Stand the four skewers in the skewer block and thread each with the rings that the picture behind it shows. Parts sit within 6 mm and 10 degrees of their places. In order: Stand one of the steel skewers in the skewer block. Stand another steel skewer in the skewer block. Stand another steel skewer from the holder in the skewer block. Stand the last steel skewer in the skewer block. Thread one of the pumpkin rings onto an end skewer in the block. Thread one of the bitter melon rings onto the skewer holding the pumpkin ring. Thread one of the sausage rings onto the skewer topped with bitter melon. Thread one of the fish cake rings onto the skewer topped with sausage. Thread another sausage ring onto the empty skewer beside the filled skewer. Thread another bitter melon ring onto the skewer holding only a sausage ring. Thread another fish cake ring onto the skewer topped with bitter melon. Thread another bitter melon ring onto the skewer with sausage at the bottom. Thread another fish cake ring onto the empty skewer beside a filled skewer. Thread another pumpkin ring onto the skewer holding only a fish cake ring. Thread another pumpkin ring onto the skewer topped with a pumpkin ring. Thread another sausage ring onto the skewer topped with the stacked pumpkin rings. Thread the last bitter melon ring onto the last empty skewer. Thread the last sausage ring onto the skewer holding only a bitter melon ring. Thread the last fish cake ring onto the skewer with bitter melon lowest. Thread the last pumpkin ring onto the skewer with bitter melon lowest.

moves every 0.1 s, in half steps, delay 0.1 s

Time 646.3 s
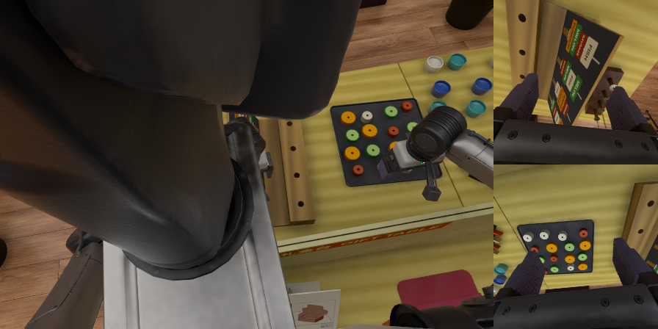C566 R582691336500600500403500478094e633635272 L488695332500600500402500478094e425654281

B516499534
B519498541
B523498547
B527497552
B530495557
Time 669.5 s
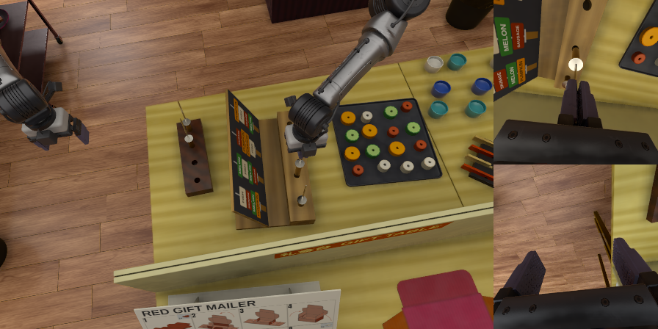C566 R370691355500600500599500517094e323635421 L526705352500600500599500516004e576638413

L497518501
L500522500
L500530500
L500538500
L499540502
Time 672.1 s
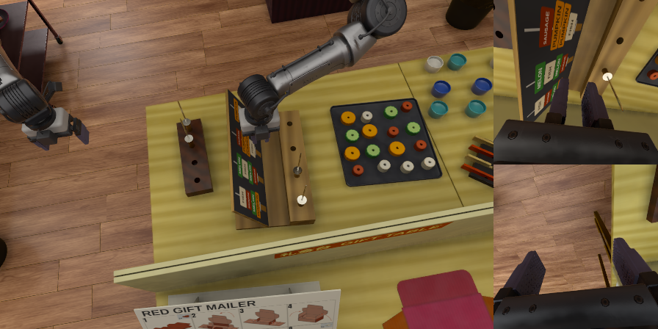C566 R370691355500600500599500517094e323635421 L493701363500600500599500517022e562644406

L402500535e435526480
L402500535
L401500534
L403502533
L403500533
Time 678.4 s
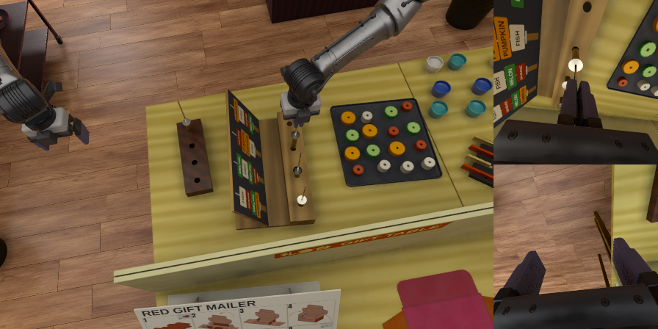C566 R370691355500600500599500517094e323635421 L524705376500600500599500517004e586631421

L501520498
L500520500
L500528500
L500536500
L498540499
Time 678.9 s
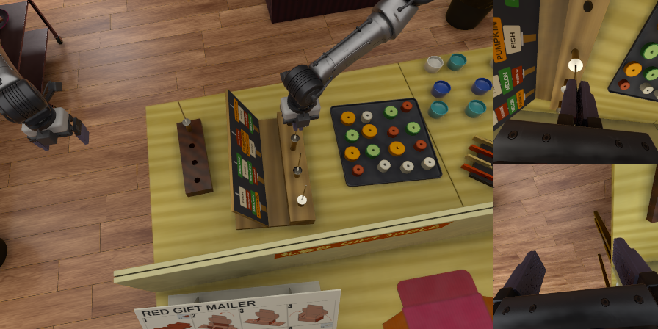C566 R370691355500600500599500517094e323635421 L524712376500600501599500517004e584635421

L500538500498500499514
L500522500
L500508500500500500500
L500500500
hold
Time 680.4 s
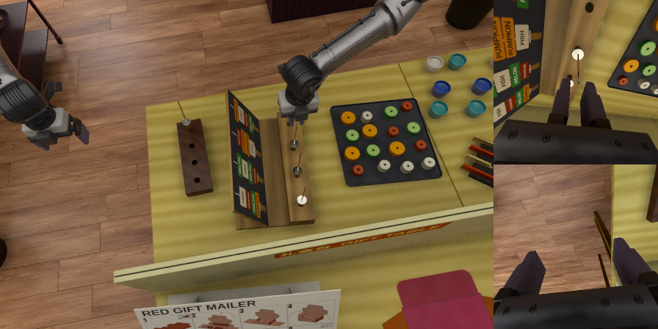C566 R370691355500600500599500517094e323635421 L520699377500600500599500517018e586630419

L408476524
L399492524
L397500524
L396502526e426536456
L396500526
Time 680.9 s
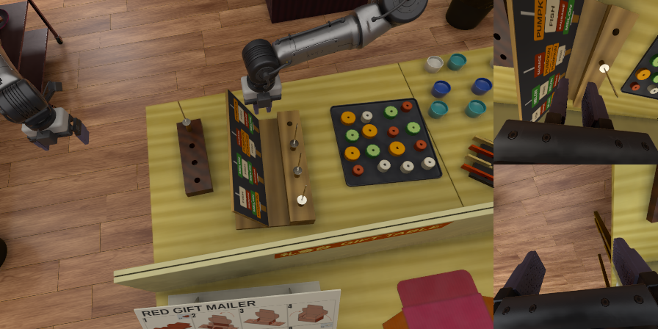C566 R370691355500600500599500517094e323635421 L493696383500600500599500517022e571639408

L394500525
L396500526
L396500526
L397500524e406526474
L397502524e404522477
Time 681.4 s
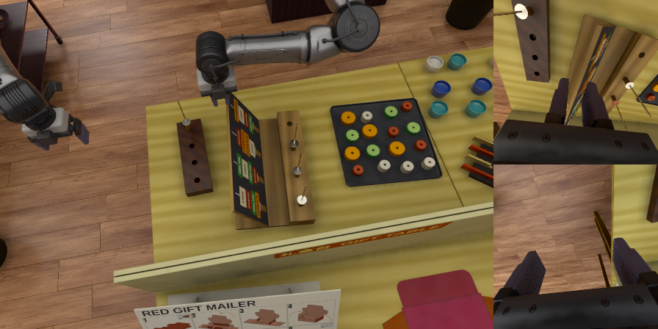C566 R370691355500600500599500517094e323635421 L465696390500600500599500517022e546648400

L397500524e400522484
L397502527e402520492
L406514525e407518500
L420530520e420518508
L448542513e451518512
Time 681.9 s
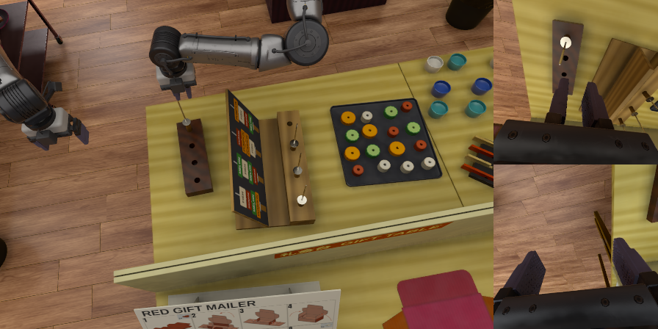C566 R370691355500600500599500517094e323634421 L439699396500600500599500517022e521653398

L477546507
L495530501
L500512500
hold
hold
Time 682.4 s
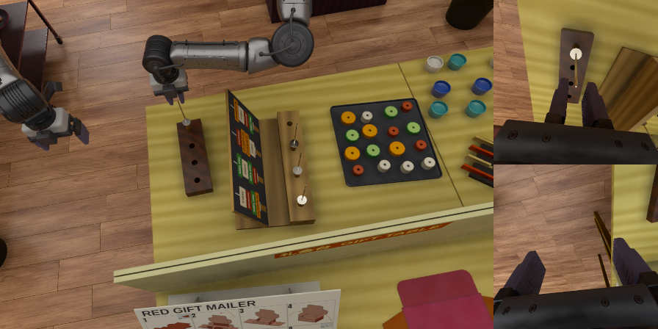C566 R370691355500600500599500517094e323635421 L436706397500600500599500517022e518656400

L502516501500500500494
L500532500
L500544500
L500548500
L502544501
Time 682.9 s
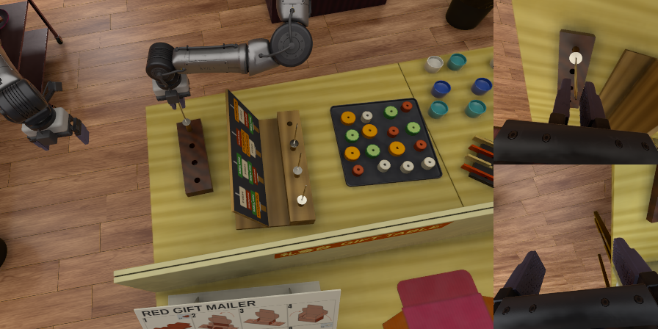C566 R370691355500600500599500517094e323635421 L436714397500600500599500517016e517658403

L500536500
L500520500
hold
hold
L500500500500500500484
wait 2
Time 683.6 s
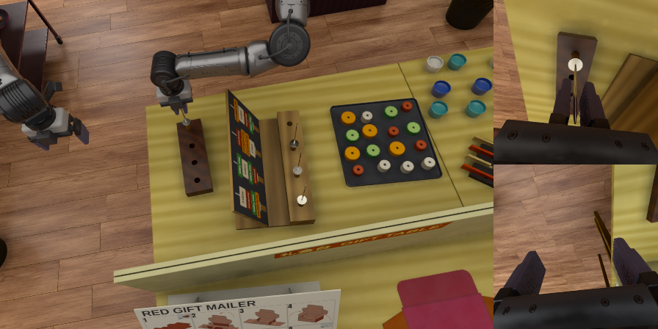C566 R370691355500600500599500517094e323635421 L436719397500600500599500517016e516660405

hold
hold
hold
hold
hold
L500472500e504488486
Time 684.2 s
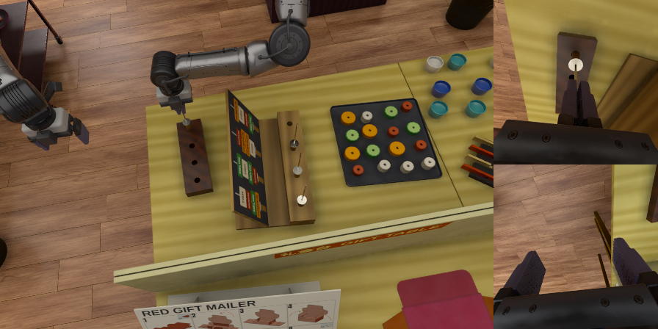C566 R370691355500600500599500517094e323635421 L436719397500600500599500517004e516660405

L501440498
L504410498
L507394500
L514388499e515468467
L523390500e520466467
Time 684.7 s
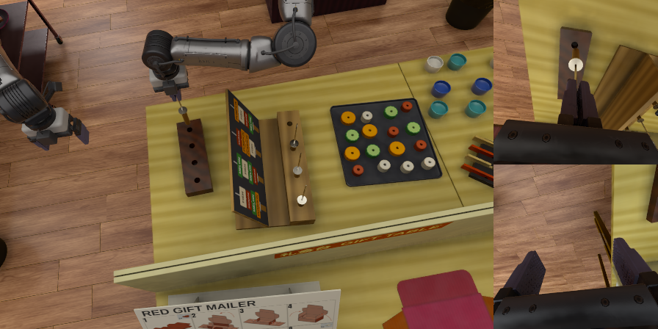C566 R370691355500600500599500517094e323635421 L438696397500600500599500517004e520653398

L535394500e529452459
L548400501e540424440
L564408499e559400433
L577418500e572406450
L592434502e587434480
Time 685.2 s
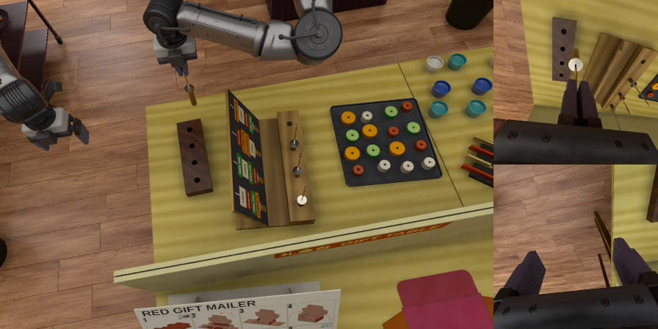C566 R370691354500600500599500517094e323634421 L452670398500600499599500516004e532633384

L601454502e602442498
L608480502e612442511
L611502501e619458532
L608526502e615484553
L603544503e609496568
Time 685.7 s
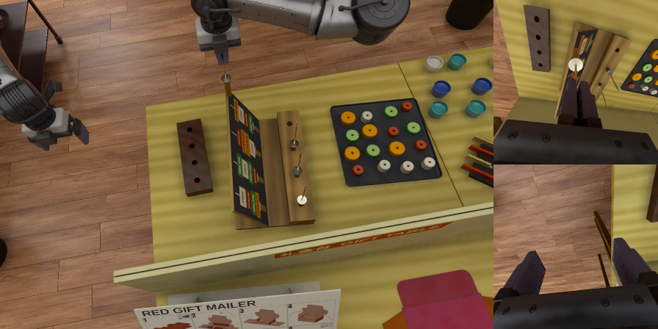C566 R370691355500600500599500517094e323635421 L481666398500600500599500517004e562622391

L598558503e600504579
L595562501e590510587
L592564502
L592564502
L591566501
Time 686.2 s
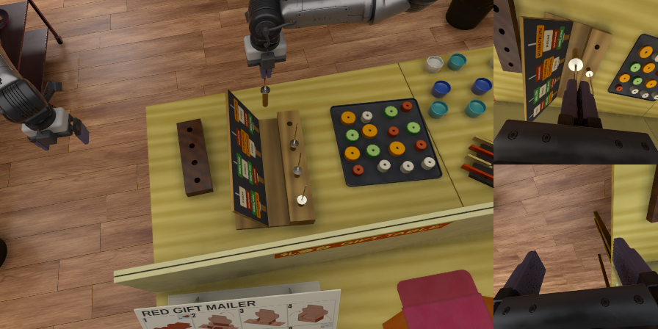C566 R370691355500600500599500517094e323634421 L507683399500600500599500516004e586623413

L585568502
L563568503
L541564501
L521560501e498514511
L507552500e491516499
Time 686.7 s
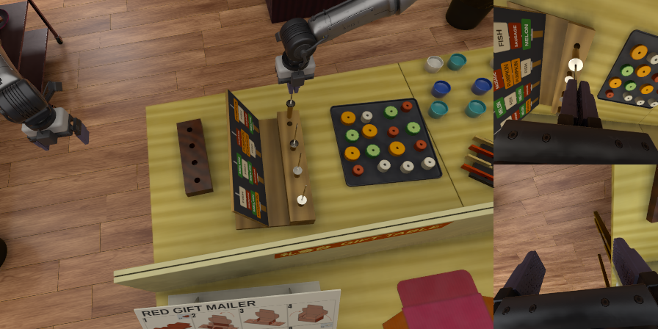C566 R370691355500600500599500517094e323635421 L522701399500600500599500517004e593624426

L501530498
L500510500
hold
hold
L499506502
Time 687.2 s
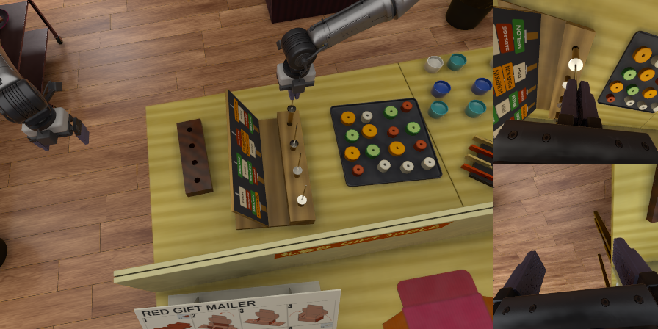C566 R370691355500600500599500517094e323634421 L522705399500600500599500516004e592626426

L499512502
L497518501
L498522499
L500530500
L500538500
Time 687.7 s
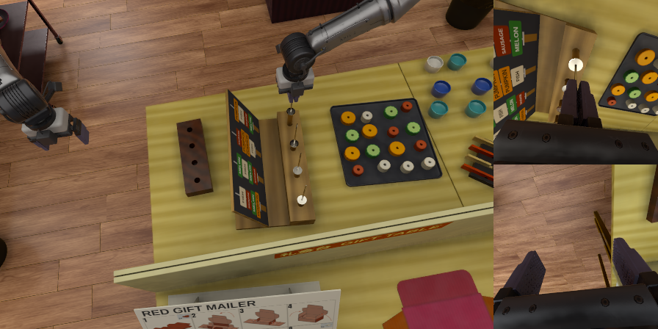C566 R370691355500600500599500517094e323634421 L522711399500600500599500517004e591629426

L500540500
L500536500500500500514
L500522500
L500508500
hold
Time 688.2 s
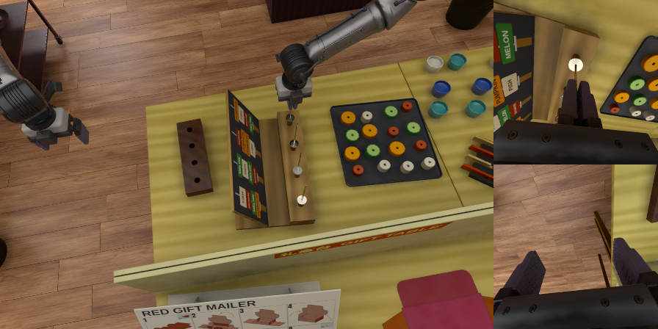C566 R370691355500600500599500517094e323634421 L522718399500600500599500516004e588632426

hold
hold
hold
hold
L500472500504490505500
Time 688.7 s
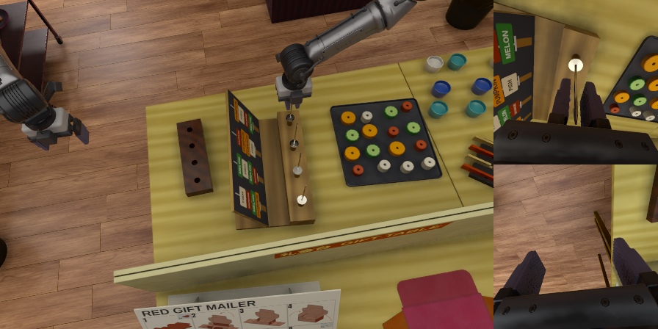C566 R370691355500600500599500517094e323634421 L522718399500600500599500516018e588632426

L499442502507480509500e523468504
L503420499509474512500
L507414500512470514500
L522420495512466514500
L538432490512466514540
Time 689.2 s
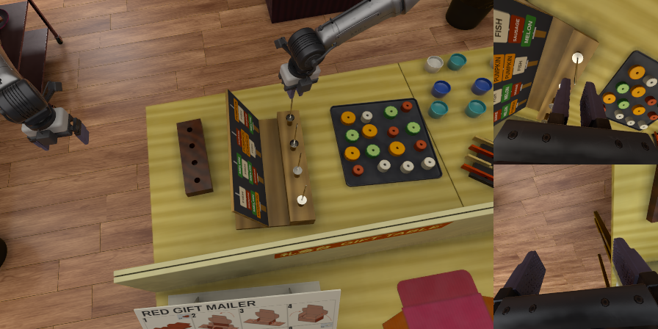C566 R370691355500600500599500517094e323635421 L524698399488599507591508541018e597622431

L560444485512466514540
L575454480511466516540
L583462478511466516540
L585464479512468514540
L585462479512468514500
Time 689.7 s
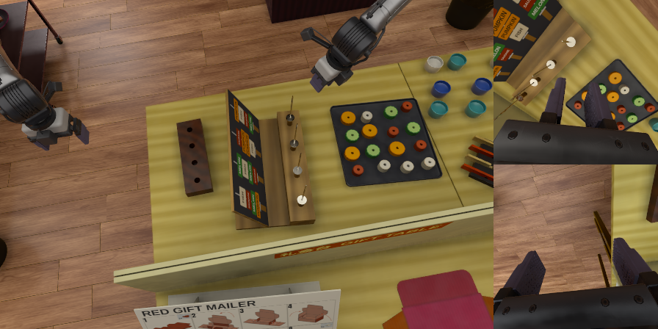C566 R370691355500600500599500517094e323635421 L543686394471595512572514568038e606608445

L584462476512468514500
L584464476511466513500
L584464476511466513500
L586462477511468516500
L586462477511468516500e504478512
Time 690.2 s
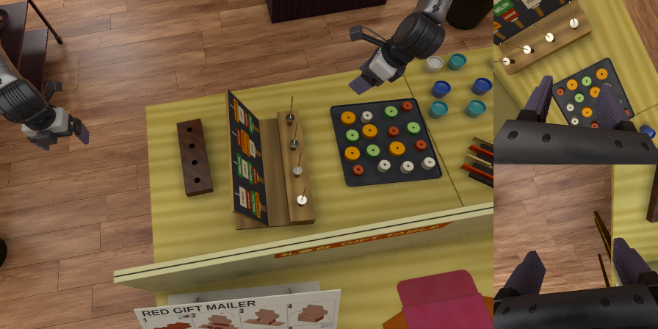C566 R370691355500600500599500517094e323635421 L567675388455589510546514588060e608601455

L584462476512466514500
L585462474511466513500
L586464477511468513500
L586464477512468514500
L585462474512466514500
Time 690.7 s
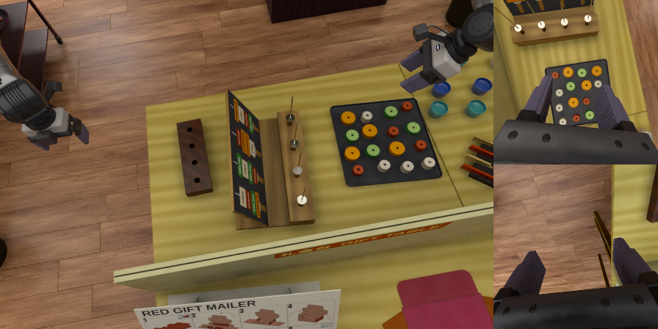C566 R370691355500600500599500517094e323635421 L590665381441580503514507599060e609598456

L584462473511468513500
L572468478509472512500
L554476484508478510500
L528488491504488505500
hold
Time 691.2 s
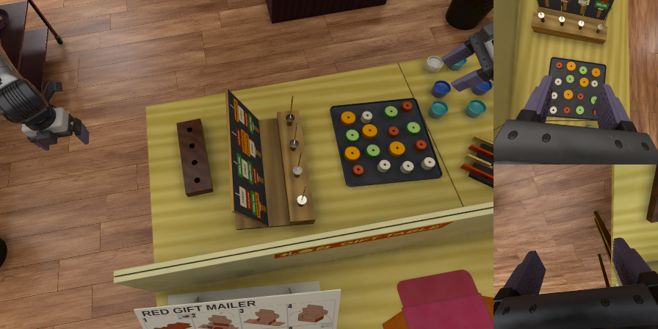C566 R370691355500600500599500517094e323635421 L607657376433574494491500600060e608599451

hold
hold
hold
R500506500 L500506500
R500516500e500514500 L500516500e499512497
R500528500e500528500 L500528500e501526498
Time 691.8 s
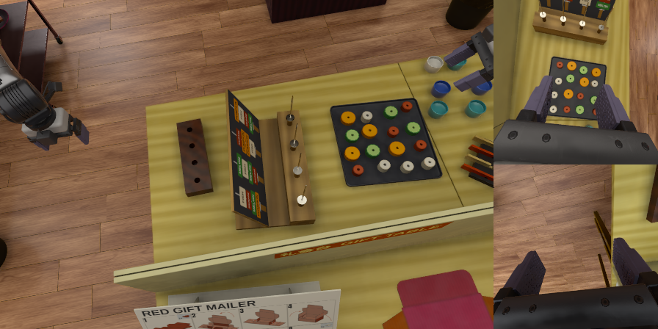C566 R370692355500600500599500517094e323636421 L607658376433574494491500600060e608600451

R500536500e500538500 L500536500e500538500
R500544500e502542501 L500544500e499542497
R500548500e502542501 L500548500e499542497
R499544502e500540500 L500544500e499540497
R500542500e500540500 L500542500e500540500
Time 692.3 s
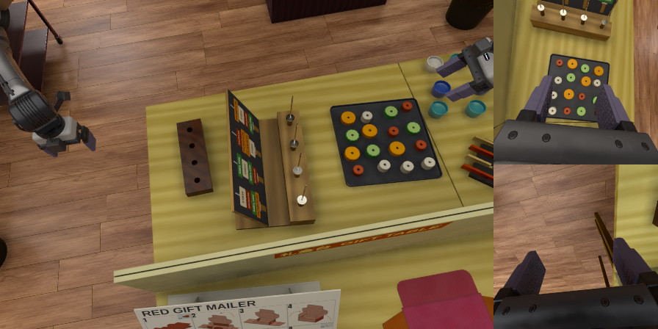C566 R370703355500600500599500517094e324647421 L607670376433574494491500600060e608611451

R500538500e500540500 L500538500e500540500
R500538500e500540500 L500540500e500540500
R500538500e500540500 L500538500e500538500
R500540500e500540500 L500540500e500540500
R500538500e500538500 L500538500e500540500
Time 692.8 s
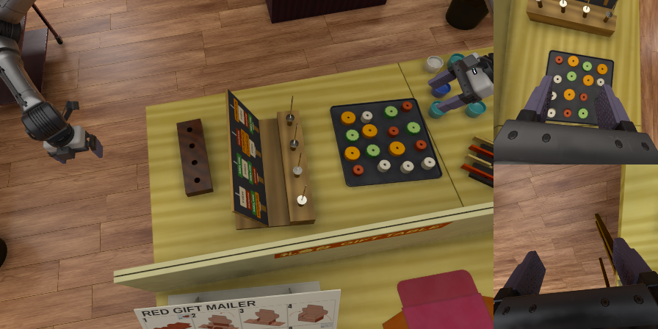C566 R370714355500600500599500517094e324658421 L607681376433574494491500600060e608621451

R500538500e500538500 L500538500e500538500
R500538500e500538500 L500538500e500538500
R500538500e500538500 L500538500e500538500
R500536500e498536499 L500536500e500538500
R500538500e500538500 L500538500e500538500
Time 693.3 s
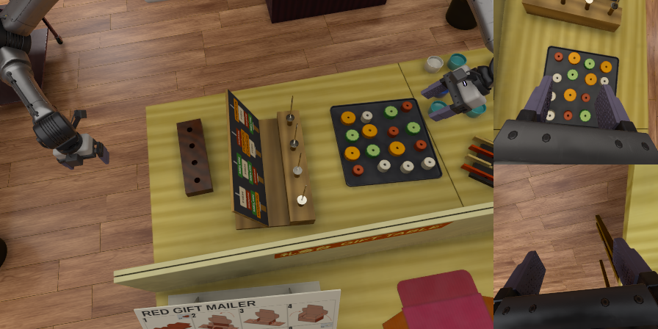C566 R370724355500600500599500517094e324668421 L607691376433574494491500600060e608632451

R500540500e500540500 L500540500e500538500
R500540500e500540500 L500540500e500540500
R500540500e500540500 L500538500e500540500
R500536500e500538500 L500538500e500538500
R500536500e498538499 L500536500e500538500
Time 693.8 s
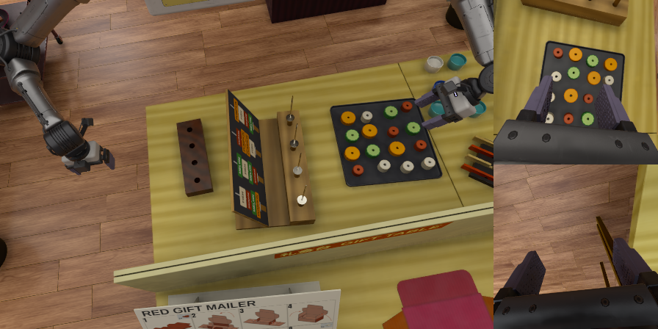C566 R370735355500600500599500517094e324679421 L607702376433574494491500600060e608643451

R500530500e497536498 L500530500e501538503
R500520500e498526499 L500520500e501528503
Re498512499
L500502500
hold
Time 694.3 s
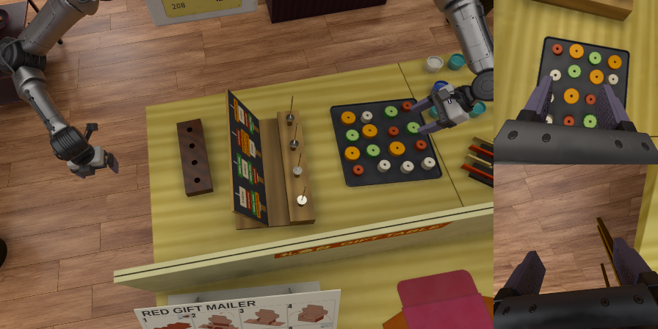C566 R370740355500600500599500517094e323684421 L607707376433574494491500600060e608649451

hold
hold
R500502500 L501478498500492500500
L501460498500482500500
L503464499500474500500
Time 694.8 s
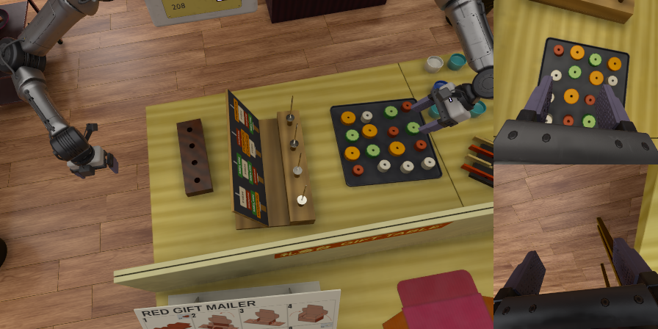C566 R370740355500600500599500517094e323684421 L607703376434574490485500599060e609647454

L500486500502470501500
L500518500500468500500
L502550501500468500500
L501578503500468500500
L502596504500466500500
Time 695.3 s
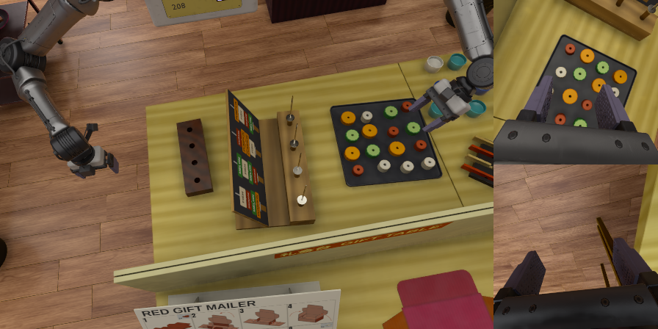C566 R370741355500600500599500517094e323684421 L607710376439574472457500590060e609646461

L502602504500466500500
L502602504500466500500
L502602504500468500500
L504600505501472498500e493532484
L502582504499474497500e494526487
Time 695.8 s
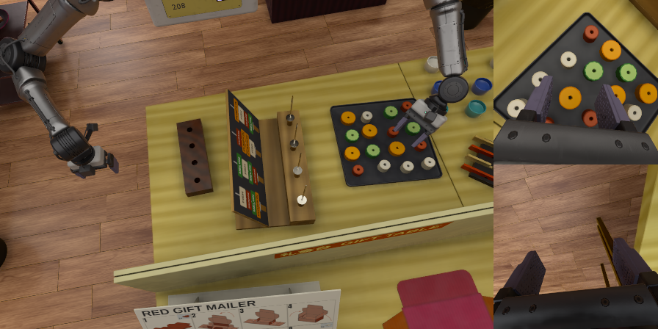C566 R370740355500600500599500517094e323684421 L608738377450574455432499574060e608654459

L502560501498474499500e495522492
L502532501500482500500e497514501
L502510501
hold
hold
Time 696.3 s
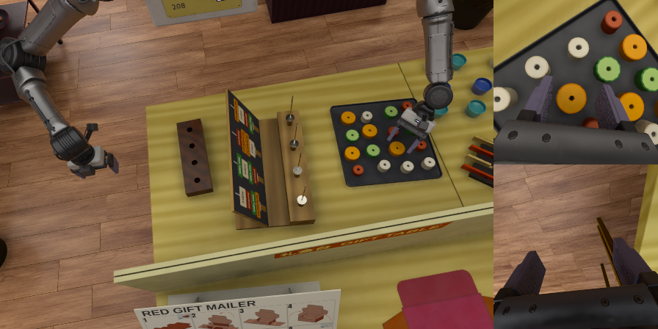C566 R370741355500600500599500517094e323684421 L608746377457574449423500564060e608657458

L498516499
L499532497500502500495e492530490
L499540497e489538491
L500536500e490534494
L500522500e492520498
